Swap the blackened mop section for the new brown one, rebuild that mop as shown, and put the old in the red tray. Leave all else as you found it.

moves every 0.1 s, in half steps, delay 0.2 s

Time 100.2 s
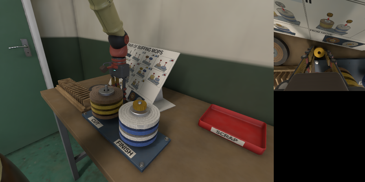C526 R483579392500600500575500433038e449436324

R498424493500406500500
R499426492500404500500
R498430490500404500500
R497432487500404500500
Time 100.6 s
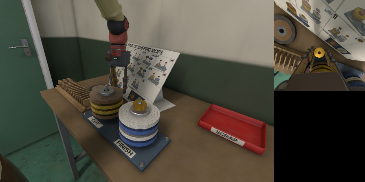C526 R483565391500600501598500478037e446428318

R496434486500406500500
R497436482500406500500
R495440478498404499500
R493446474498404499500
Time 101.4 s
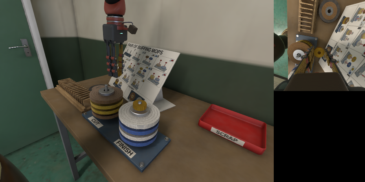C526 R481541385500600501544499590037e440416304

R483484433500404500500
R479494428498404499500
R480500427498404499500
R483510436497420500500
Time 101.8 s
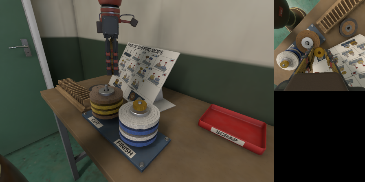C526 R478536374500600501479499598037e436411294

R489518454499444502500
R495520475499468502500
R499510489500486500500
R498502496
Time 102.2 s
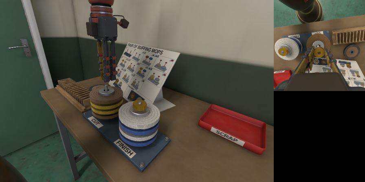C526 R474539361500600500431500572037e433408287

Re499510502
R498496496500500500500
hold
hold
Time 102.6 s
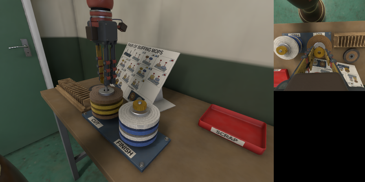C526 R474541360500600500427500568037e433409286

hold
R500504500
R498510499
R498516499
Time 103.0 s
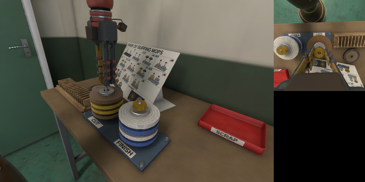C526 R474541360500600500427500568037e433409286

R500518497
R500520497
R500516497
R500508497
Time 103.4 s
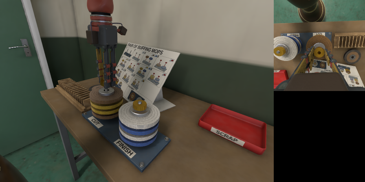C526 R474544360500600500427500568037e434410288

R500500497500508500500
R500500497500550500500
R500500497500596500500
R500500497500622500500
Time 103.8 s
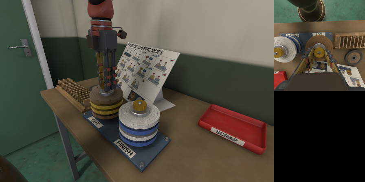C526 R474546360500600500428500569037e434411289

R500500497500628500500
R500500497500630500500
R500500497500630500500
R500500497500630500500
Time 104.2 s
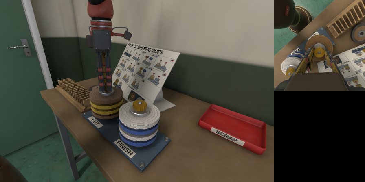C526 R474547361500600500493500600037e434411289

R498500496500630500500
R498500496500630500500
R498498496499630502500
R498498496500630503500
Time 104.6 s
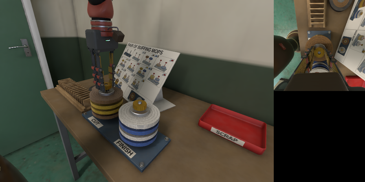C526 R474547361500600500574500567037e434410290

R498498496502630501500
R498498496500630500500
R498498496499630502500
R498498496499630502500
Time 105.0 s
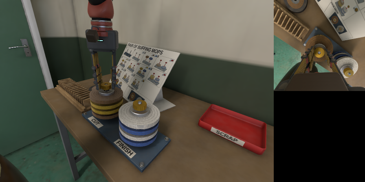C526 R474547361500600501599500484037e434410289

R497498497499628502500
R497498497502628501500
R497498497502630501500
R497498497500630500500
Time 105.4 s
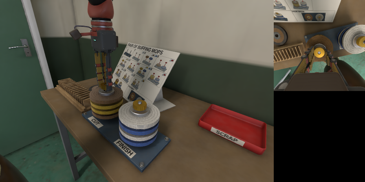C526 R474547360500600500549500413037e435410290

R497498497499630502500
R498498499500630503500
R498498499502630501500
R498498499500628500500
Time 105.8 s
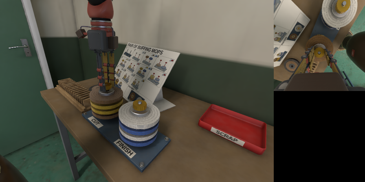C526 R474547360500600500462500408037e435410290

R498498499499628502500
R498498499500630500500
R498498499500622500500
R500498497499580502500
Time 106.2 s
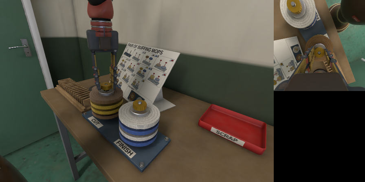C526 R474547360500600500404500472037e435410290

hold
R500498497500506500500
hold
hold
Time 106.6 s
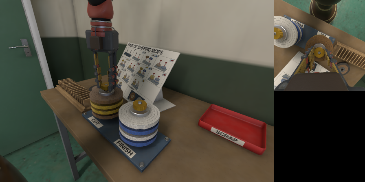C526 R474547360500600500404500529037e435410290

hold
R500498497502500501514
R500498497502500501509e500516500
Re502512501
hold
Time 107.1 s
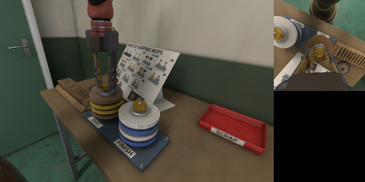C526 R474547360500600500404500529037e435410290

R501498498500500500500
hold
R498498499500472500500
R498496499500426500500
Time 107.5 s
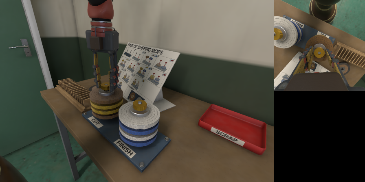C526 R474547360500600500404500529047e434411289

R500496497500388500500
R500496497500372500500
R500498497500370500500
R500496497500370500500
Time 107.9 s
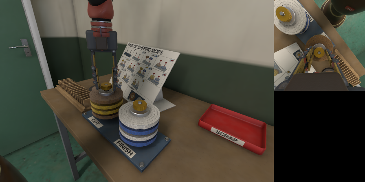C526 R474547360500600500403500476046e434411290

R501496498502372501500
R501496498502372501500
R500498497500370500500
R500498497501370498500
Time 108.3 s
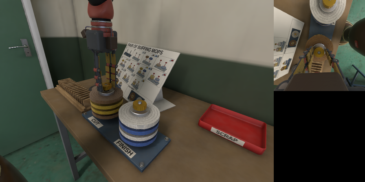C526 R474547360500600500459500409046e435411290

R498496499501370498500
R498496499500372500500
R500496497500372500500
R501498498500372500500
